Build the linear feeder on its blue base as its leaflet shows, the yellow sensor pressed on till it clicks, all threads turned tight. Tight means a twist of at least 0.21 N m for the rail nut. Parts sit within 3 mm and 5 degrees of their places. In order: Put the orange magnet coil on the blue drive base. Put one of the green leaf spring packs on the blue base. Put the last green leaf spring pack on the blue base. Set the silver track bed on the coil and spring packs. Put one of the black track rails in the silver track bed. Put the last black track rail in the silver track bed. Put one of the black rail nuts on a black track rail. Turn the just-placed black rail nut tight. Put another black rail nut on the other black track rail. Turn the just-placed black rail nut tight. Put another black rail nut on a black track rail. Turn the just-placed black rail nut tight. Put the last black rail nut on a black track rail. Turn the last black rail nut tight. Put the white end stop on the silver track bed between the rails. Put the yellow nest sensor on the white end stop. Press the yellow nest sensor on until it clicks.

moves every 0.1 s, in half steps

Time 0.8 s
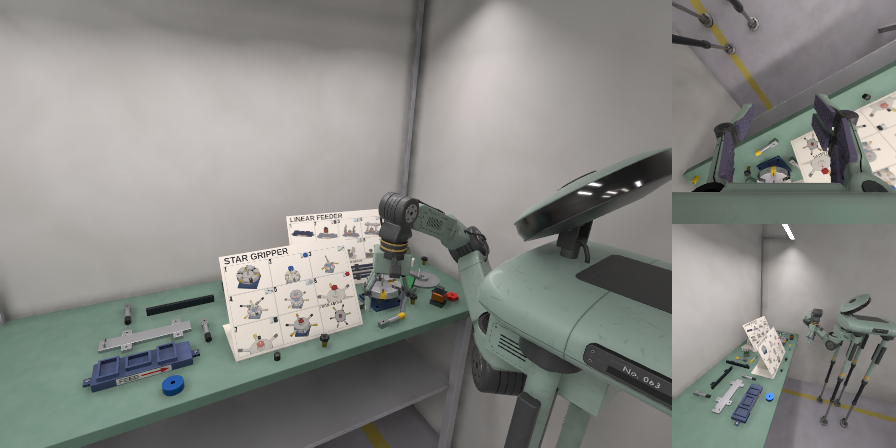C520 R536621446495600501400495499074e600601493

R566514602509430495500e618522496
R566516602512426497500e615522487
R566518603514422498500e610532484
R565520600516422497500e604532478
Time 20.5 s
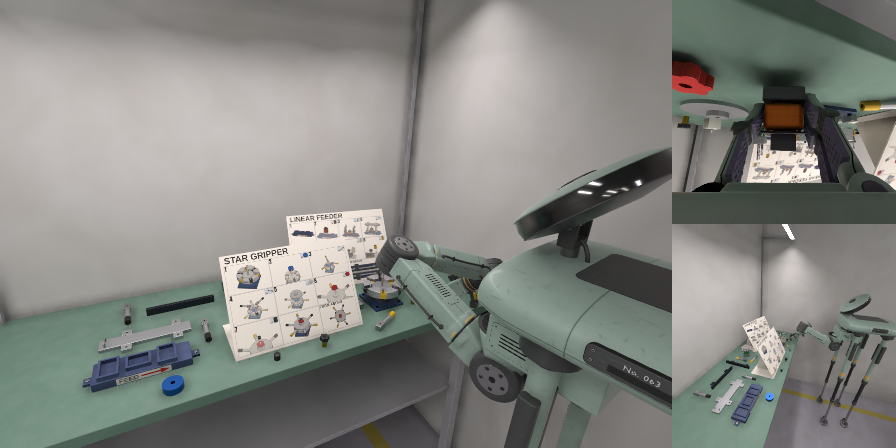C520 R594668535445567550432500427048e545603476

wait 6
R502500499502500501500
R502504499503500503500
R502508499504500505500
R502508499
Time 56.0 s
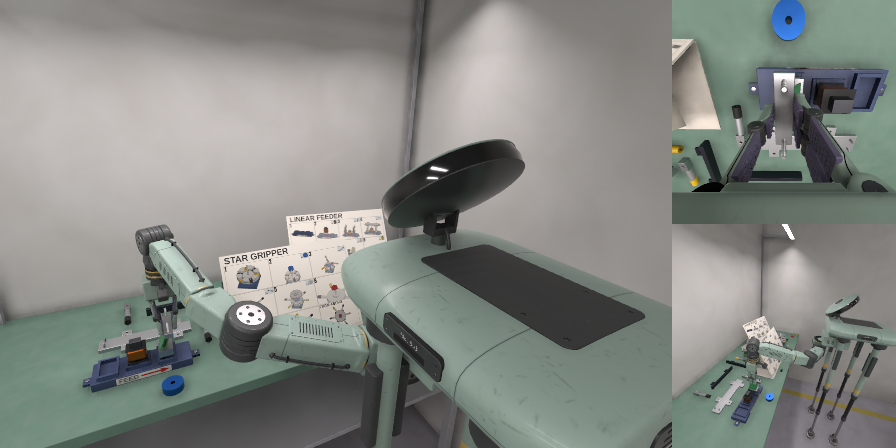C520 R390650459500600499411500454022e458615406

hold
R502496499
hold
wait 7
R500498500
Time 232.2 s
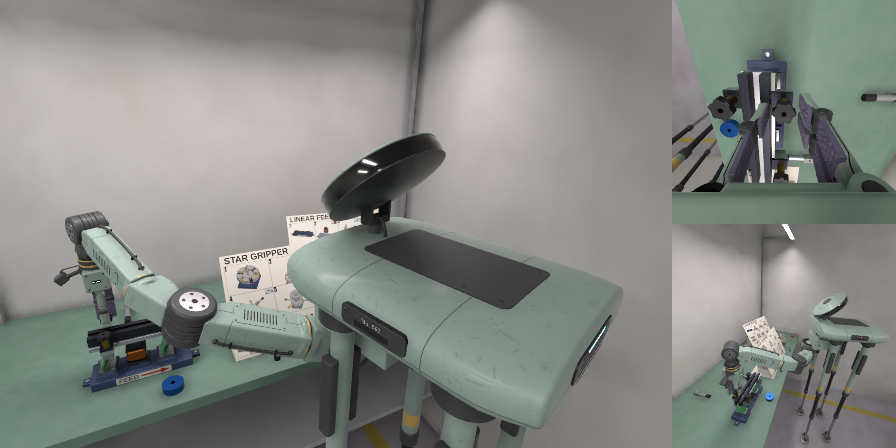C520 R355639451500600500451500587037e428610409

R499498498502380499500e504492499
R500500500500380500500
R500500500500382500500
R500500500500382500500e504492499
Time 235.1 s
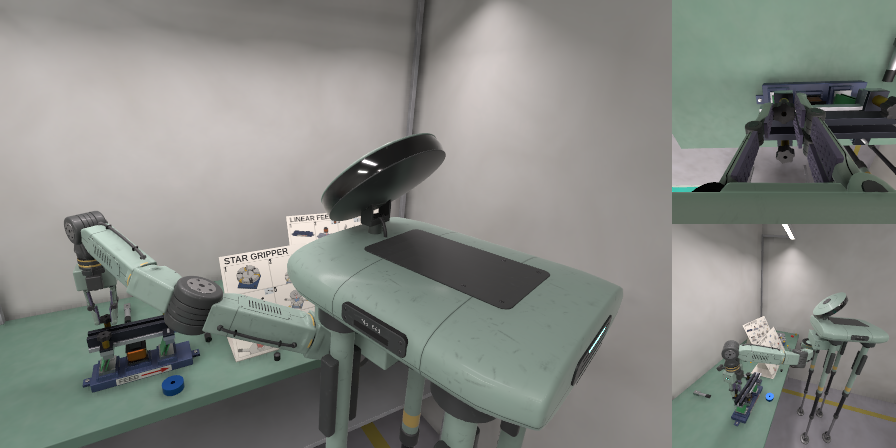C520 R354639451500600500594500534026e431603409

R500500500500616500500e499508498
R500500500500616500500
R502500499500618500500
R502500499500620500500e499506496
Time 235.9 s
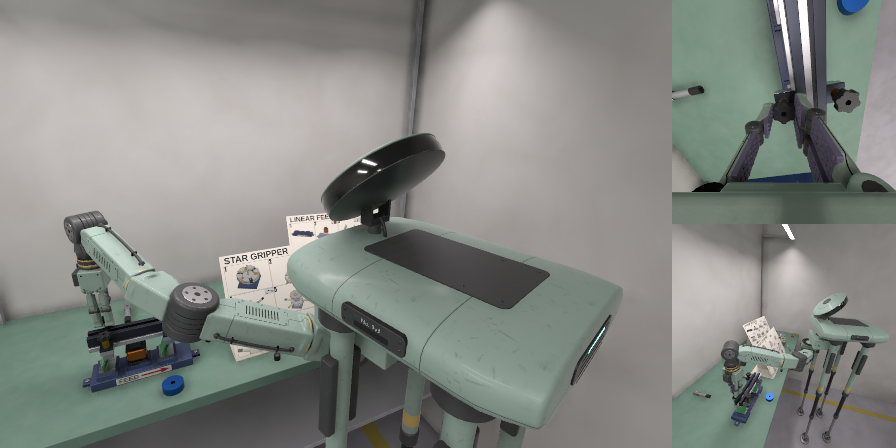C520 R354639451500600500518500402026e429607409

R502500499500618500500
R502498499500620500500e499504498
R502498499500618500500
R502498499500618500500
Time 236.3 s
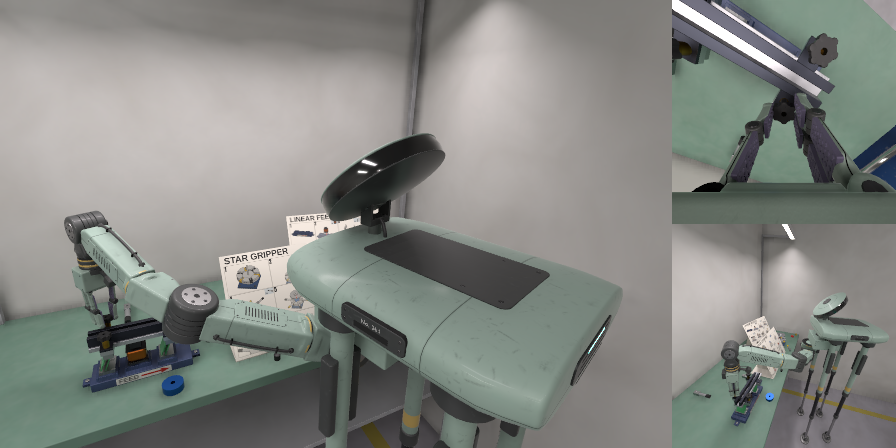C520 R354639451500600500445500416026e429608409

R502498499500620500500e499506498
R502498499500620500500
R502498499500620500500e499502498
R502498499500618500500
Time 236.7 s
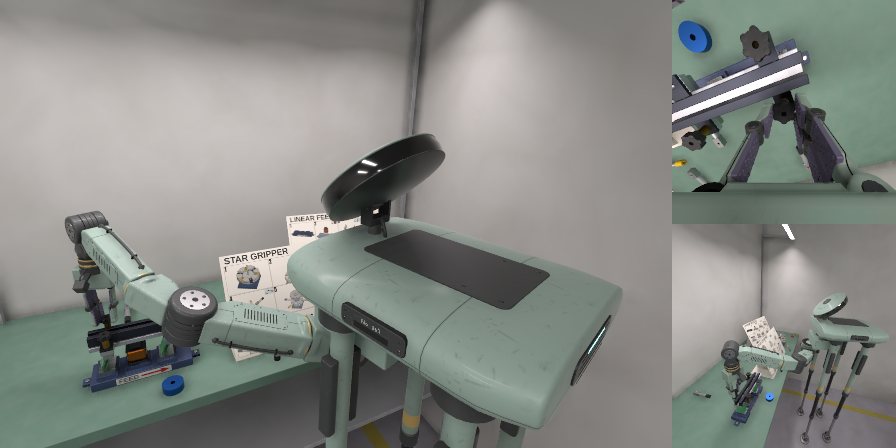C520 R354639451500600500400500500026e428609409

R502498499500618500500e499502498
R502498499500618500500
R502498499500618500500
R500498500500620500500e502504499
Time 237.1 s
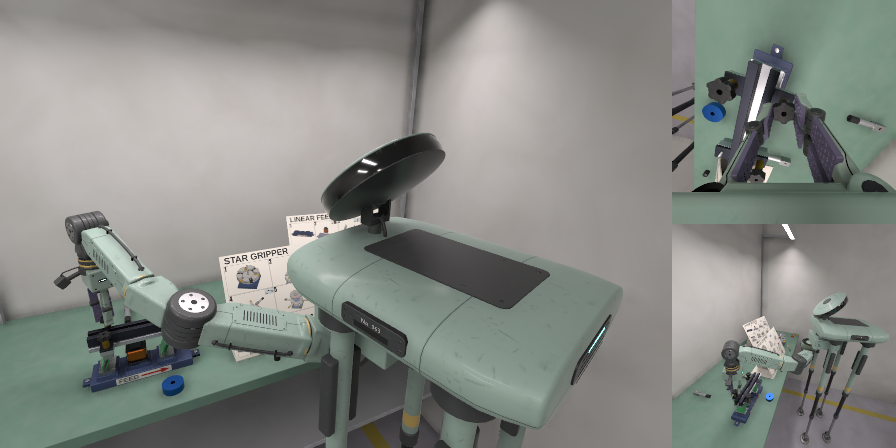C520 R354639451500600500435500576026e428611409

R500498500500620500500
R500498500500612500500
R500498500500570500500e500498500
hold
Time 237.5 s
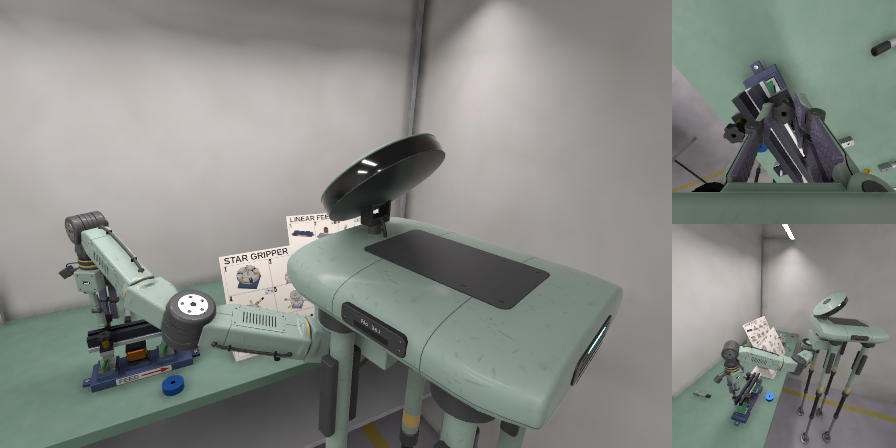C520 R354639451500600500503500600026e427611409

R500498500500504500500
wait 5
R500496500
hold
hold
R500496500500500500511
hold
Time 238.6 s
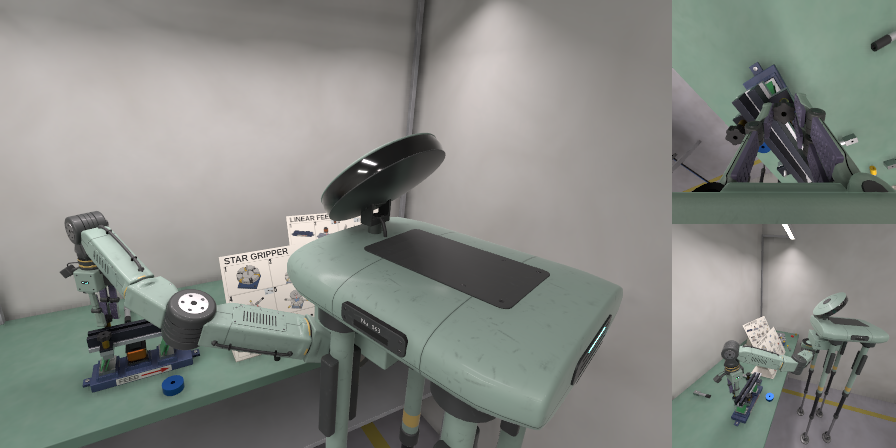C520 R354639451500600500505500600026e427611409

hold
hold
hold
hold
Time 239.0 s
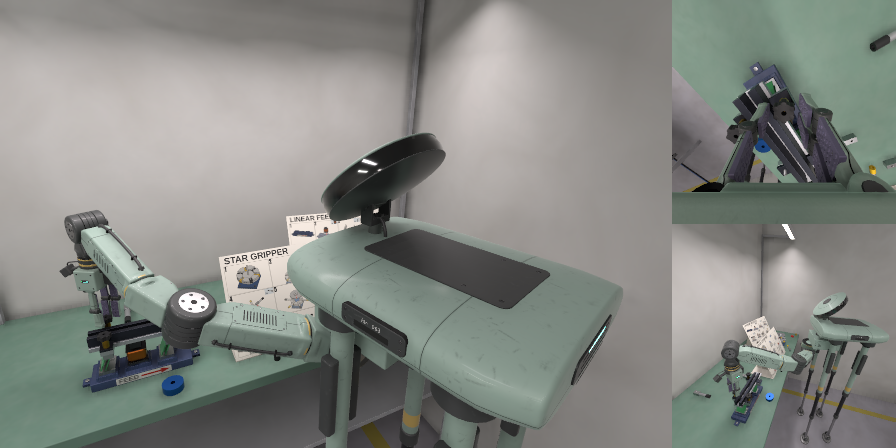C520 R354639451500600500505500600037e427611409

R500500500500474500500
R500500500500428500500
R500500500500394500500e502496499
R500502500500382500500
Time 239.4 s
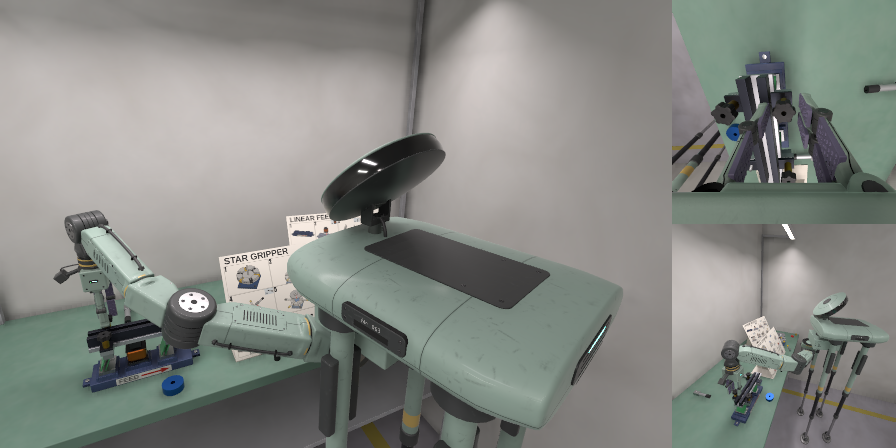C520 R354639451500600500451500587037e428611409

R502500499500382500500e504494499
R500500500502380499500
R500498500500382500500e504496499
R500500500500382500500
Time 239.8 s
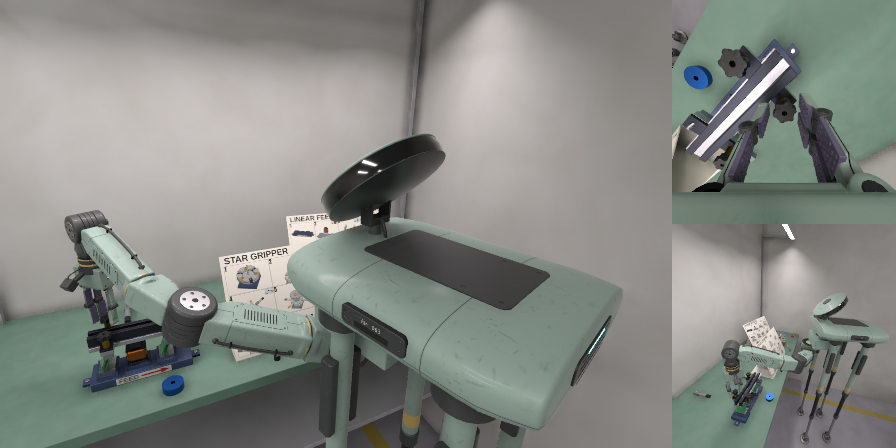C520 R355638451500600500402500519037e428610409

R500500500500382500500e504492499
R500502500502380499500
R500500500500382500500e504492499
R500500500500380500500
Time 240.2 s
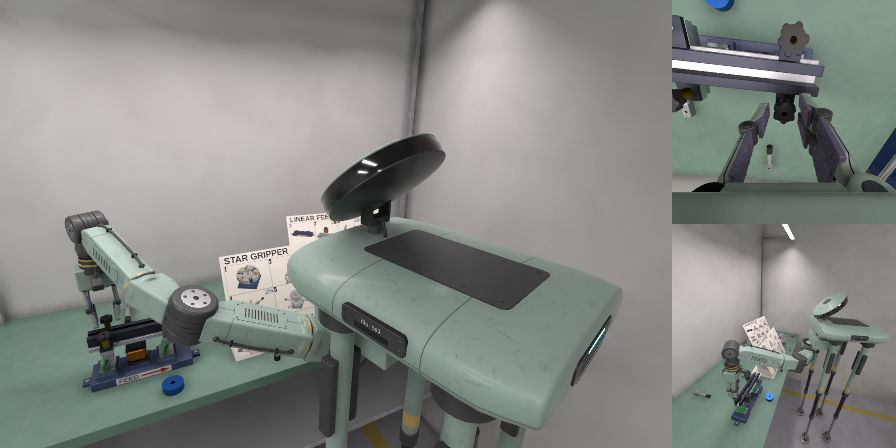C520 R354639451500600500423500436037e428609409

R500498500500382500500e502492501
R499500498502382499500
R499500498502380499500e504492499
R500500500500380500500
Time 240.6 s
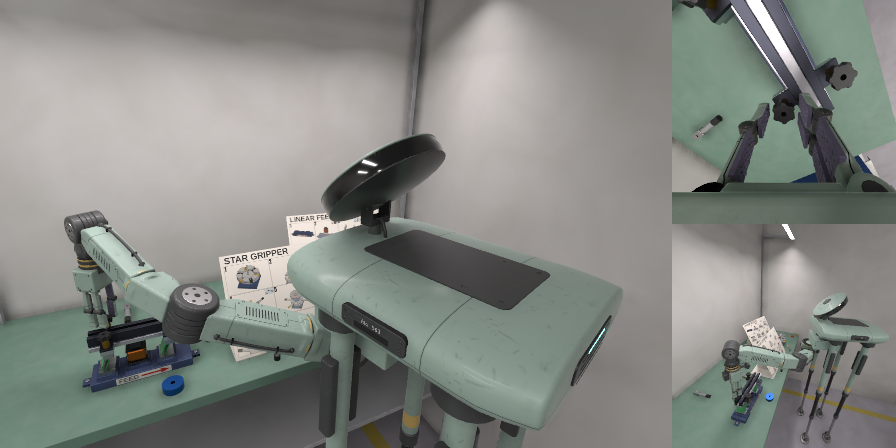C520 R354639451500600500499500400037e429607409

R500500500500380500500
R500500500500382500500e506490498
R500500500502380499500
R500498500500378500500
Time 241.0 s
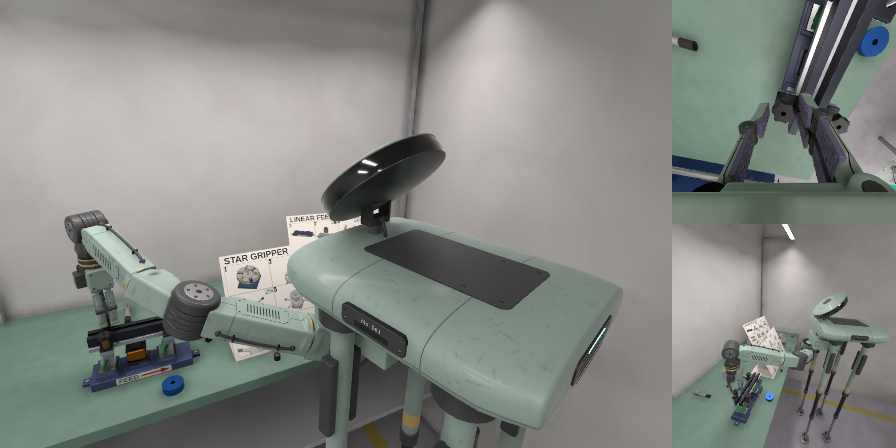C520 R355639451500600500576500435037e430605409

R500500500500382500500e502490501
R500500500500382500500
R500500500502380499500e504488501
R500500500502380499500
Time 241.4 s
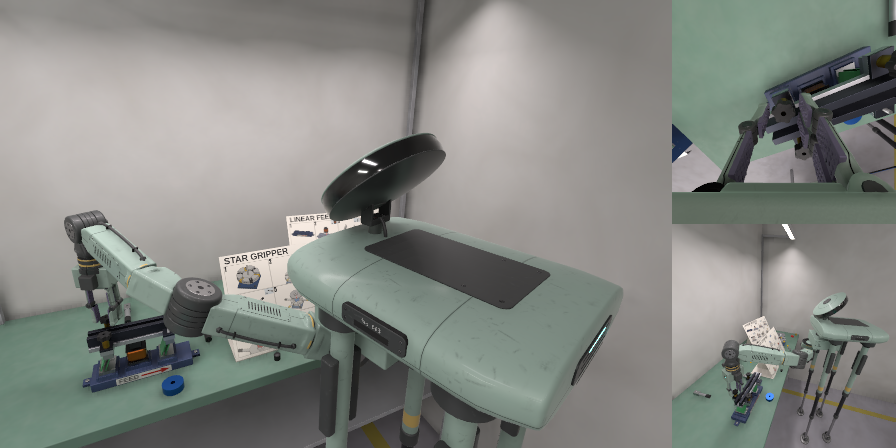C520 R354639451500600500599500516037e430604409

R500500500500406500463
R500500500500454500500
hold
hold
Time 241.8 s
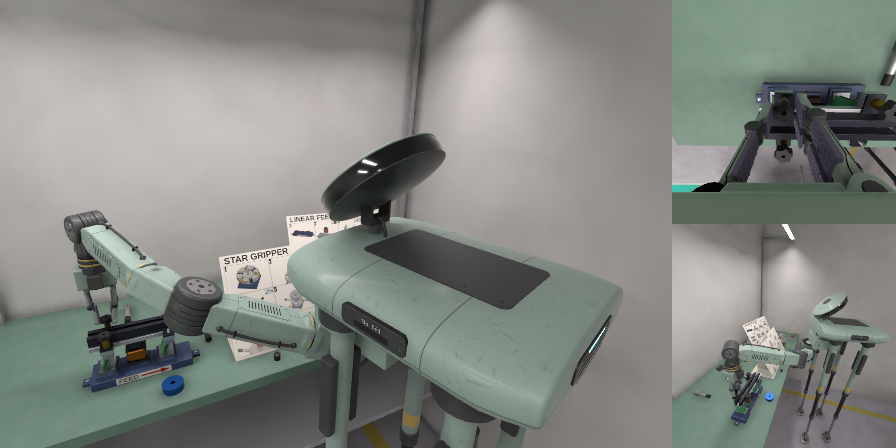C520 R354639451500600500589500546027e431603409

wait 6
R501502502
hold
hold
R500502500500548500500e501500498
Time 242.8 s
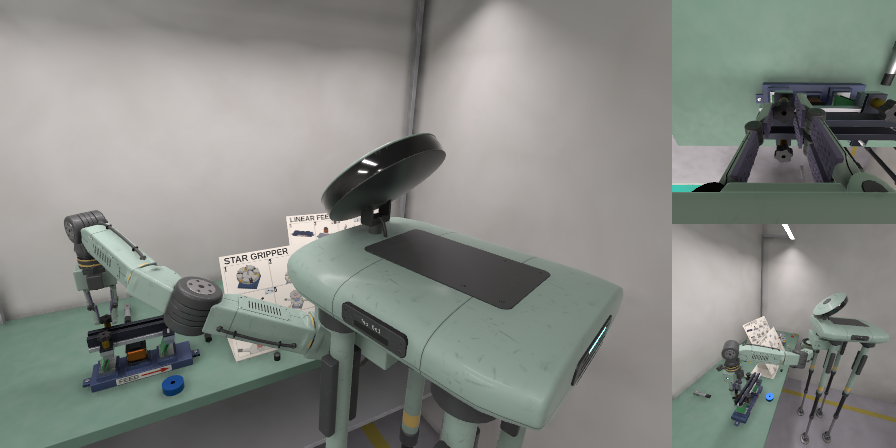C520 R354639451500600500589500546026e431603409

R500502500500596500500
R500502500500616500500
R502502501500618500500e498508499
R502502501500620500500
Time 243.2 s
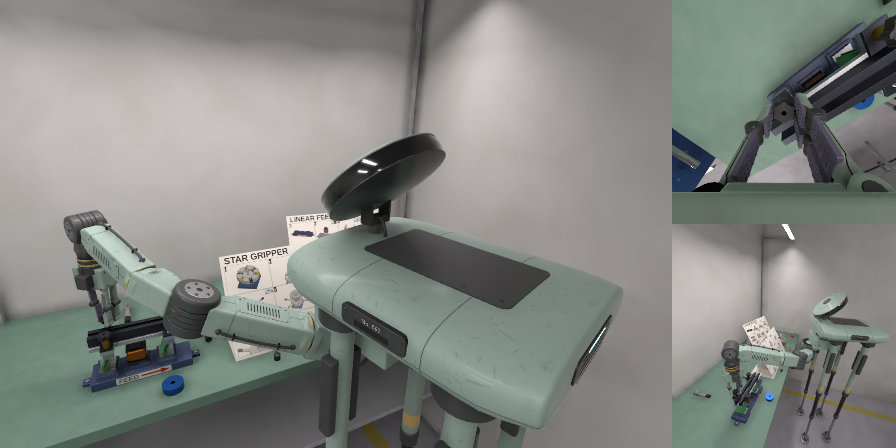C520 R354639451500600500598500481026e430605409

R502502501500618500500
R502502501500618500500e499508496
R502502501500622500500
R502502499500620500500
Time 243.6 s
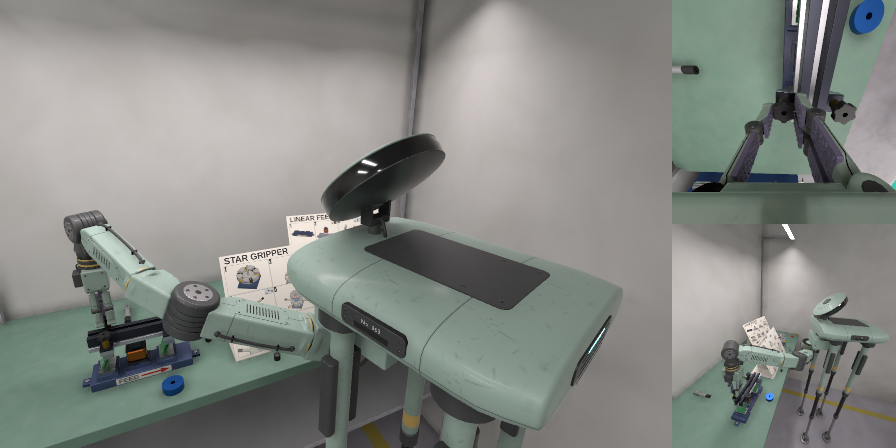C520 R354639451500600500539500408026e429606410

R502502499500618500500e499506496
R502502499500618500500
R502502501500618500500
R502502499500618500500e499506496
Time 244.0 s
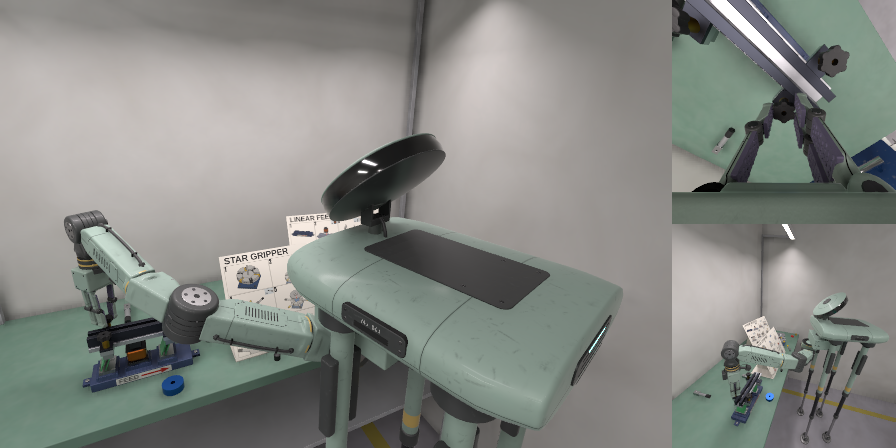C520 R354639451500600500454500411026e428608410

R502502499500618500500
R502502499500618500500e501504496
R502502499500618500500
R502502499500620500500
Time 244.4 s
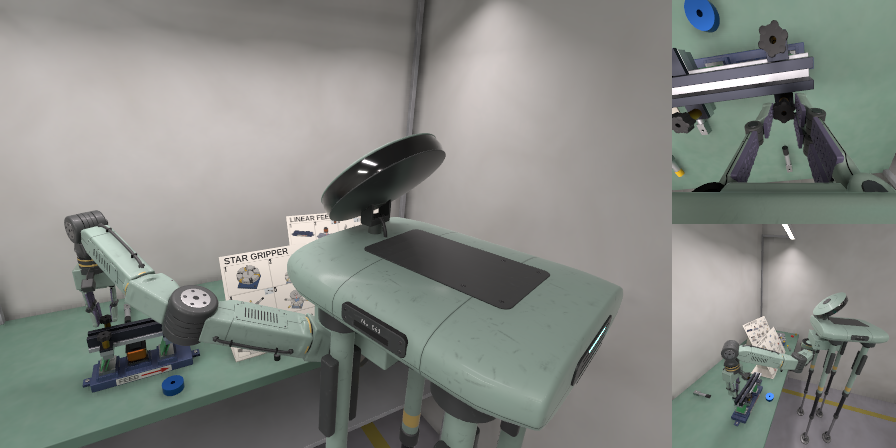C520 R354639451500600500402500478026e428609410

R502502499500618500500e498504499
R502502499500618500500
R502502499500618500500
R502502499500618500500e499504496
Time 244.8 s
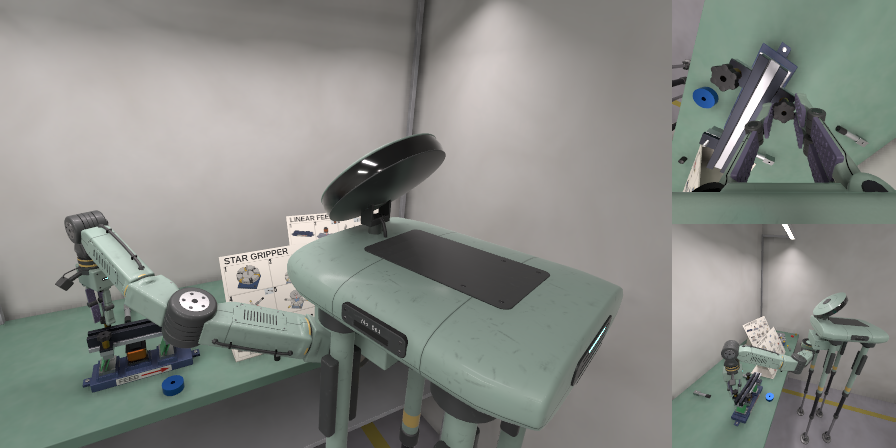C520 R354639451500600500420500561026e428611410

R502502499500618500500
R502502499500620500500e499502498
R500502500500612500500
R500502500500570500500
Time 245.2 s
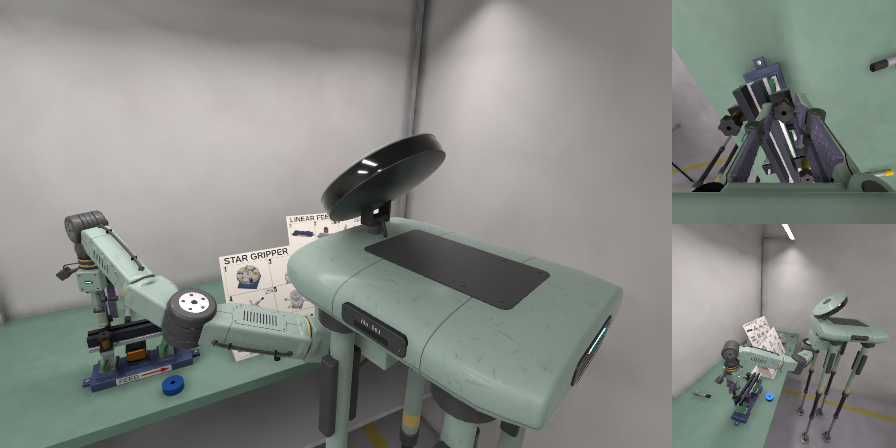C520 R354639451500600500484500599026e427611410

R500502500500526500500
hold
hold
R500500500500500500511
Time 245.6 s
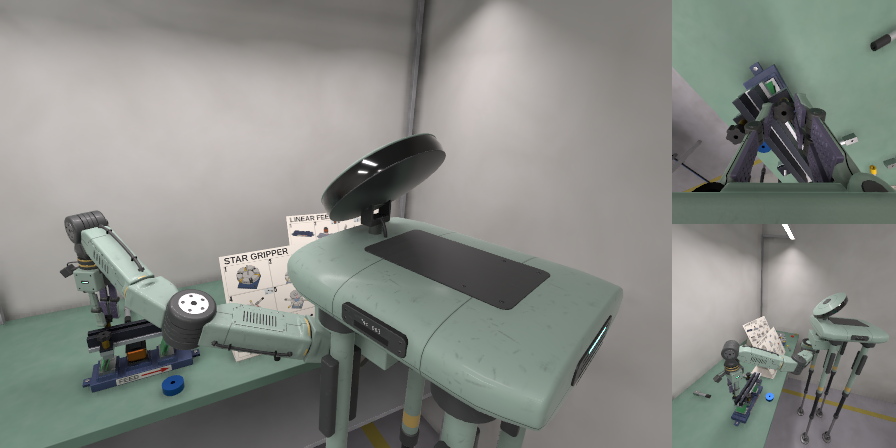C520 R354639451500600500505500600026e427611410

hold
hold
R500500500
R500500500500490500500
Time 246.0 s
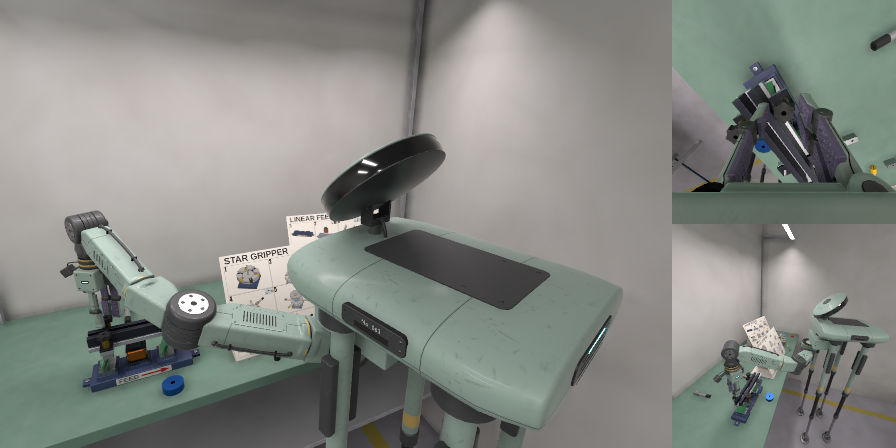C520 R354639451500600500505500600037e427611410

R500500500500450500500e503494497
R500500500500408500500
R502500499500386500500
R500500500500380500500e504496499
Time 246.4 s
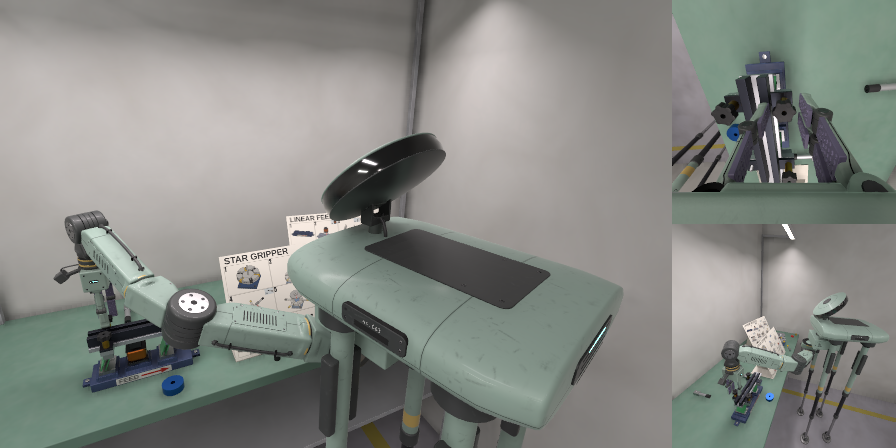C520 R355639451500600500451500587037e427611409

R500500500500380500500
R500500500500382500500e504492499
R500500500502382499500
R500500500502382499500
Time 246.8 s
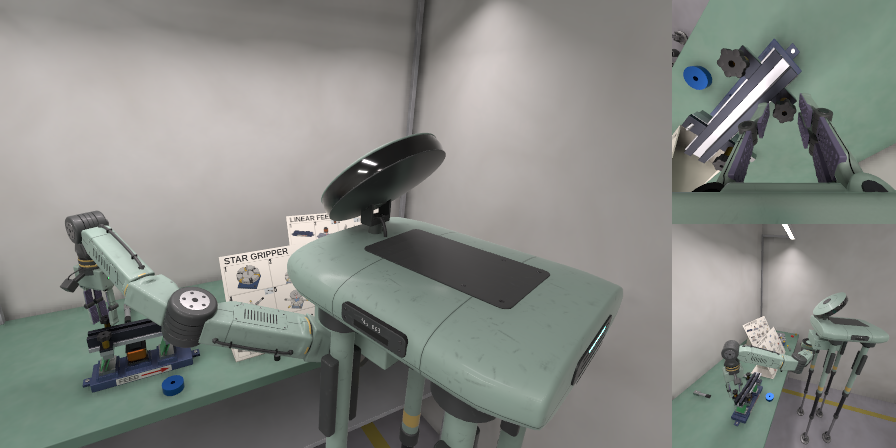C520 R354639451500600500402500519037e428610409

R500500500500380500500e502492501
R500500500500380500500
R500500500500380500500
R500500500500382500500e501494502
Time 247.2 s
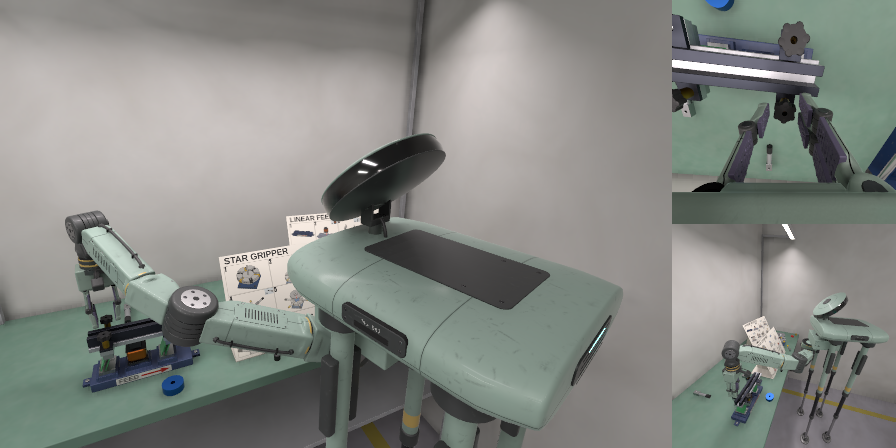C520 R355639451499600500416500445037e428609409

R500500500500382500500
R500498500502382499500e504490499
R499500498502382499500
R499500498500380500500e502490501
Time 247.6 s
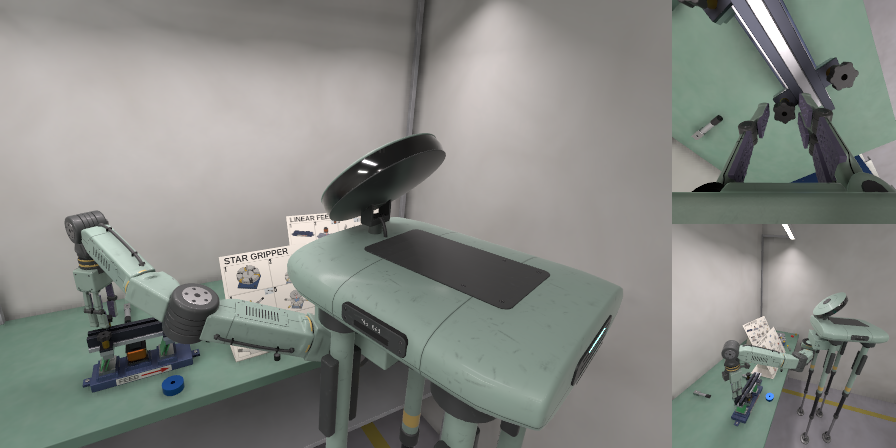C520 R354639451500600500498500400037e429607409

R500502500500378500500
R500500500500382500500e504492501
R500500500502382499500
R500500500502380499500e504490499
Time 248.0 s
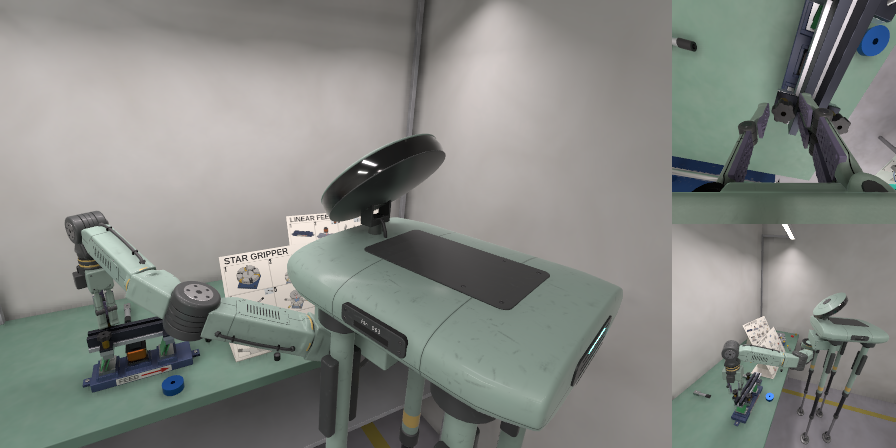C520 R354639451500600500576500435037e430606409

R500500500500380500500
R500500500500382500500
R501500502500380500500e505488503
R500500500500392500463
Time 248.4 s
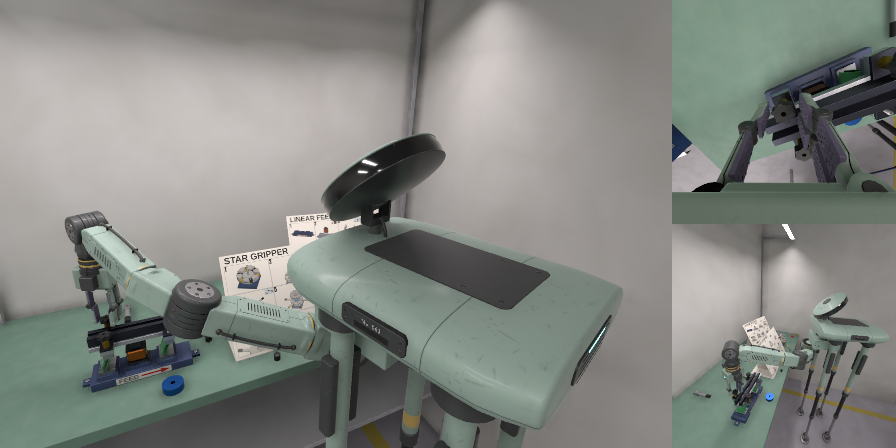C520 R354639451500600500599500516037e430604409

R500498500500430500500
R500500500502472499500
hold
hold
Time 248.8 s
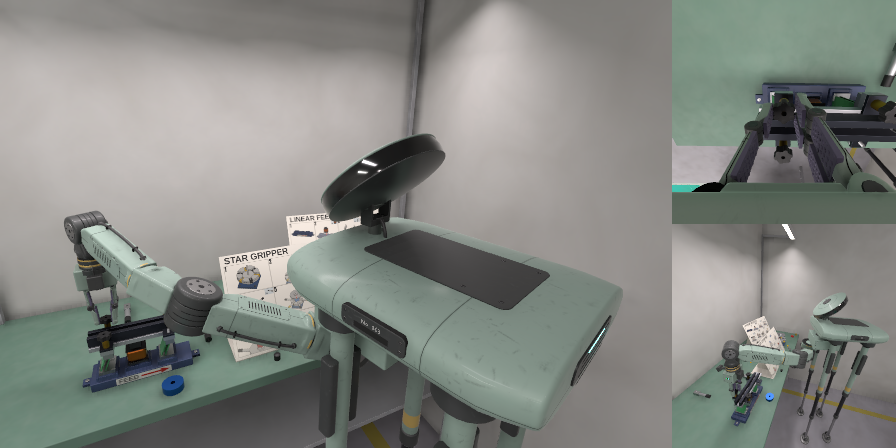C520 R354639451500600501588500547027e431603409

hold
hold
hold
R502500499500550500500
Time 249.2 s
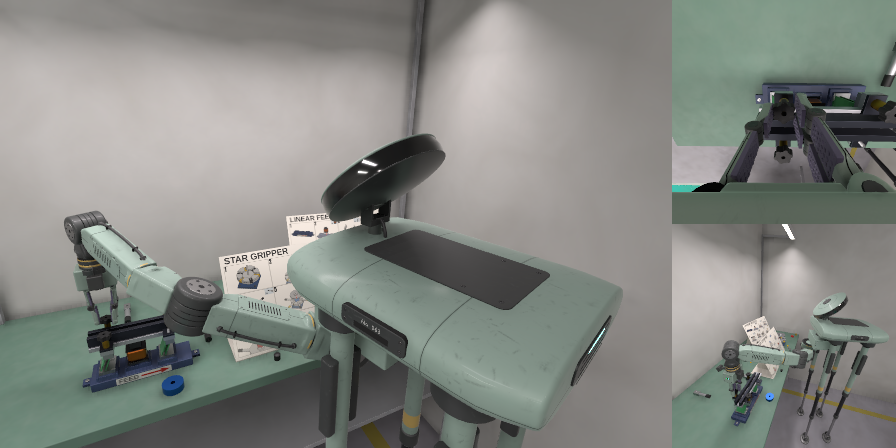C520 R354639451500600501590500543026e431603409

R502500499500598500500e498504499
R502500499498618501500
R502500499498622501500
R502500499500622500500e498508499
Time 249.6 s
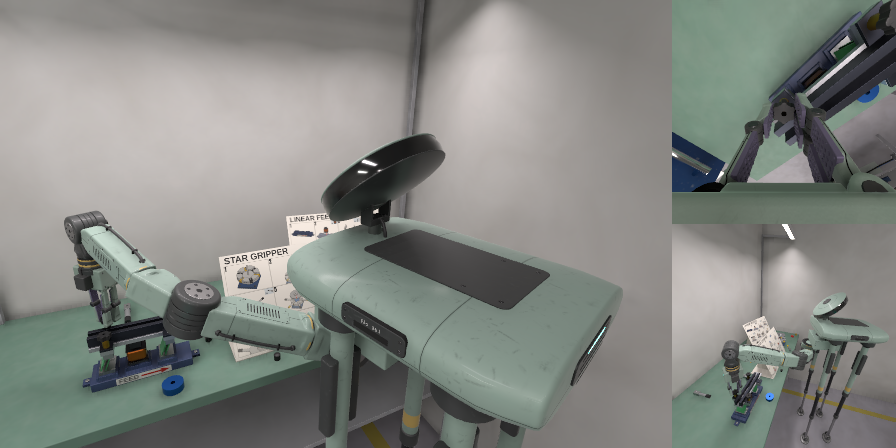C520 R354639451500600500592500461026e430605409

R502500499500620500500
R502500499500620500500
R502500499500618500500e498506499
R502500499500618500500
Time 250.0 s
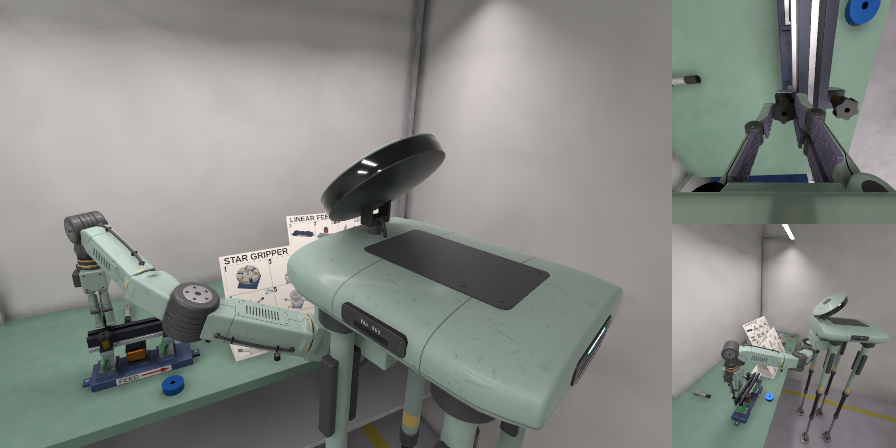C520 R354639451500600500530500404026e429607409

R502500499500622500500
R502500499501620502500e498506494
R502500499501620502500
R502500499500622500500e499504498
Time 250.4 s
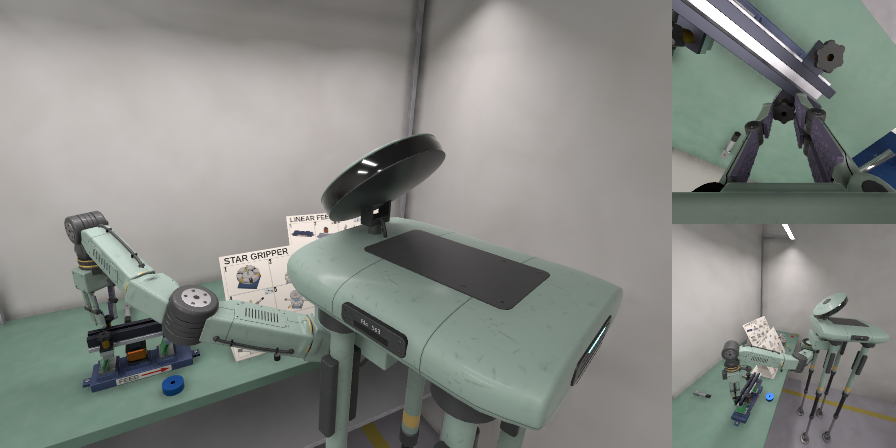C520 R354639451500600500446500416026e429608409

R502500499500620500500
R502500499500620500500
R502500499500622500500e498504501
R502500499500622500500
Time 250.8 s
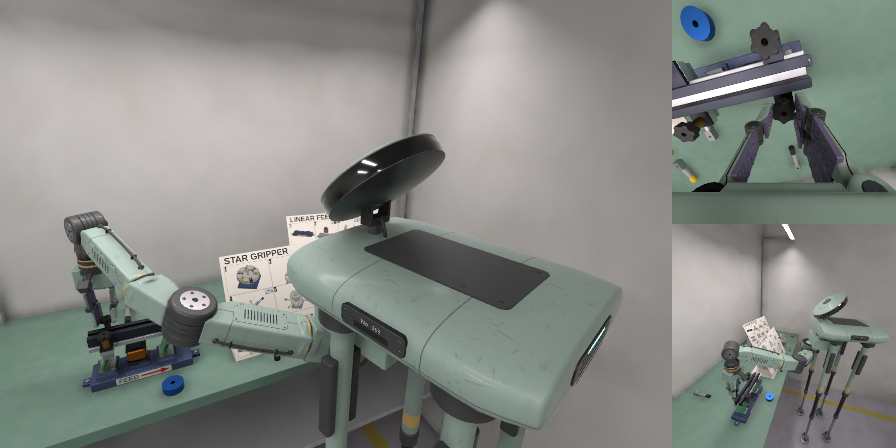C520 R354639451500600501401500488026e428609409

R502500499500620500500
R502498499500620500500e501504498
R502498499501622502500
R502498499501620502500e498498499
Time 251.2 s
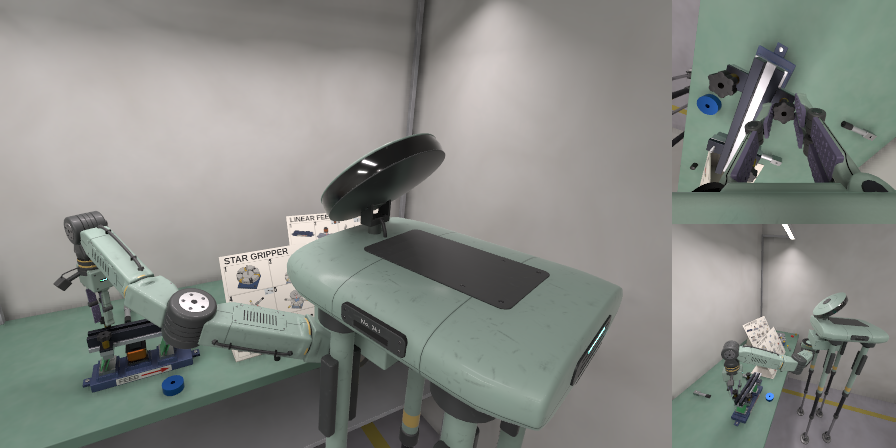C520 R354639451500600500427500569026e428610409

R502498501501622502500
R502498499501618502500
R502498499500612500500e500500500
R502498499500572500500
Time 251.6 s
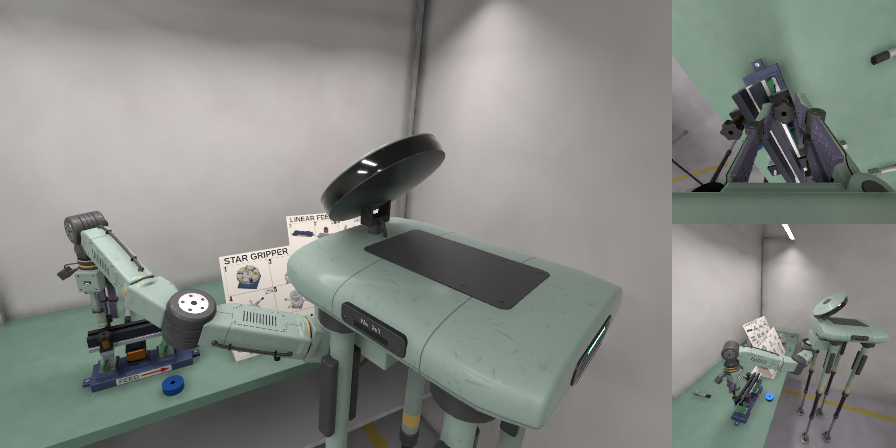C520 R354639451500600500491500600026e427611409

R502498499500530500500
hold
hold
R502498499500500500511
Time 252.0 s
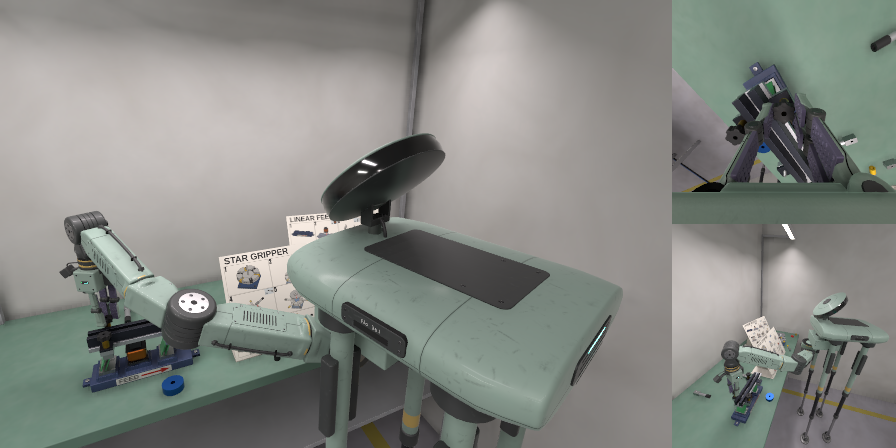C520 R354639451500600500504500600026e428611409

hold
hold
hold
R500500500500492500500
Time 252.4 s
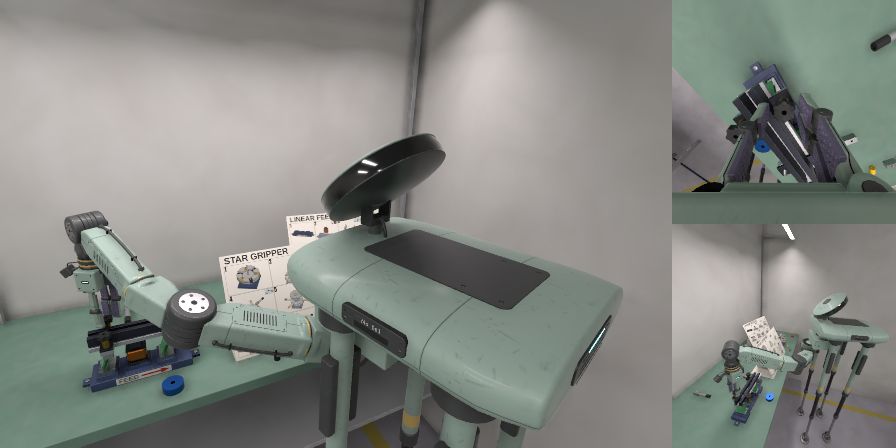C520 R355639451500600500504500600037e428611409

R500500500500452500500
R500500500500408500500
R500500500500386500500e502496499
R501500502500380500500
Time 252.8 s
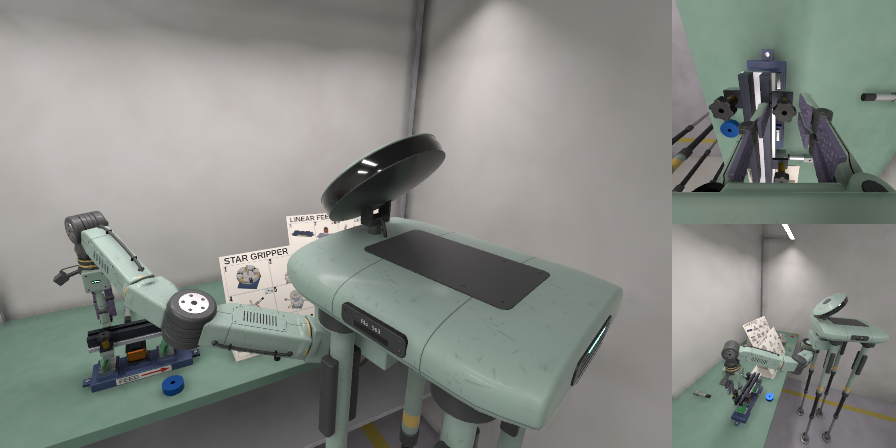C520 R355639451500600500442500581037e428611409

R500500500500380500500e502492499
R500500500500380500500
R500500500500380500500
R500500500502382499500e502494499
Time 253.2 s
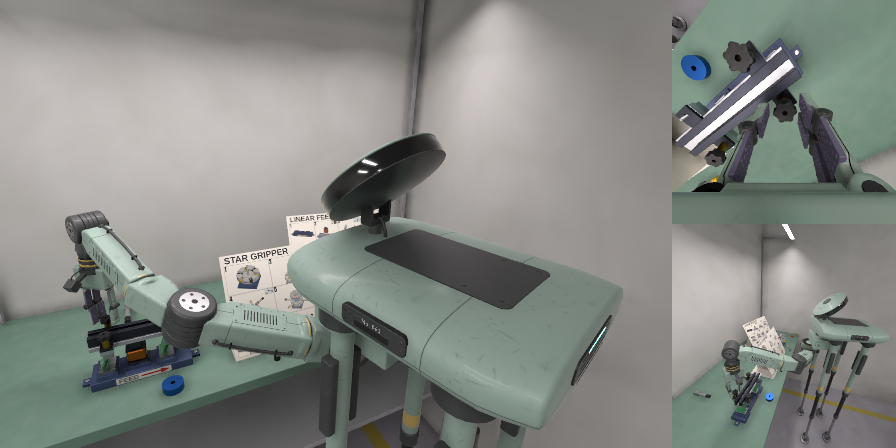C520 R355639451500600500400500508037e428610409

R500500500502382499500
R500500500500380500500e504492499
R500500500500382500500
R500500500500380500500e501492502
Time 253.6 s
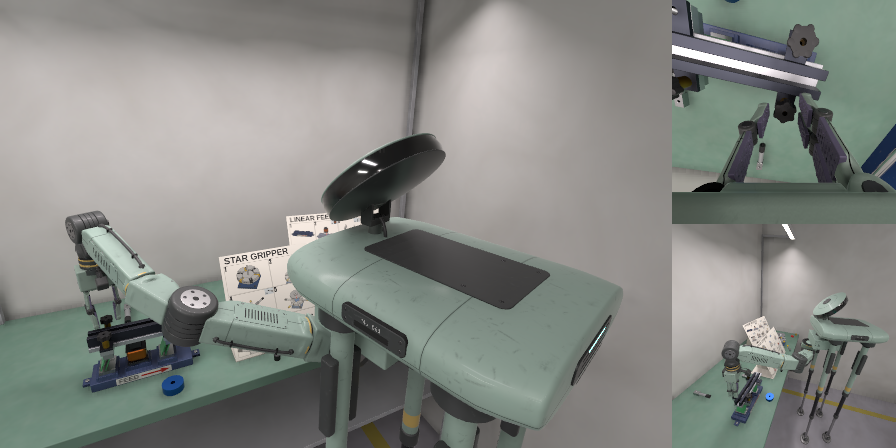C520 R355639451499600500430500429037e428609409

R499500498500382500500
R500500500500380500500e502492501
R500500500502382499500
R500500500502384499500e504492499
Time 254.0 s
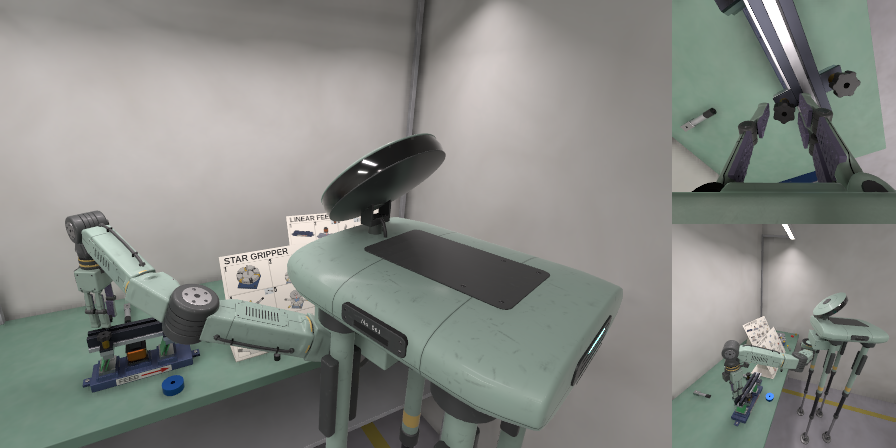C520 R355639451500600500510500401037e429607409

R500500500502382499500
R500500500500382500500e504492499
R500500500500382500500
R500500500500380500500e504488501
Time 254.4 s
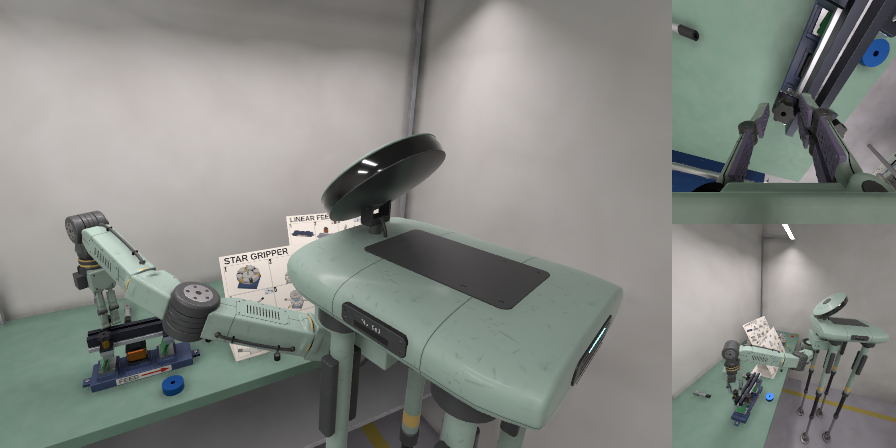C520 R355639451500600500583500444037e430606409

R500500500500380500500
R500498500500382500500
R500500500502384499500e502490501
R500500500502388499463
